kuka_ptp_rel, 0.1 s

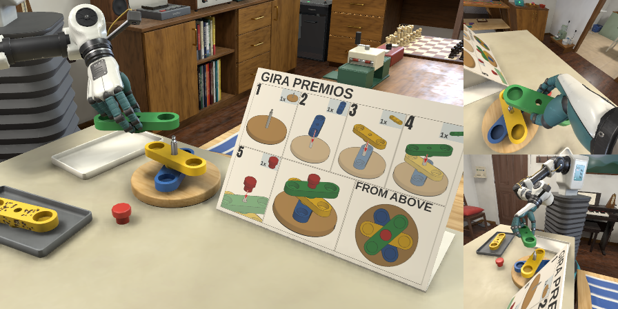R joints -7 56 108 12 -83 119, 420 -559 167, 44 -2 -90, -6 -100 -1, 44, tips 15 16 124, 24 75 126, 6 75 125, -10 42 56, -22 41 51. Torso joints 378. Base. Camera 531 -1498 544, 8 89 -44, 100 -9 0

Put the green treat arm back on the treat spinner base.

PTP_REL {A1 4.04, A2 -3.27, A3 -2.92, A4 -1.08, A5 1.86, A6 -6.39}
GRIP(30.0)
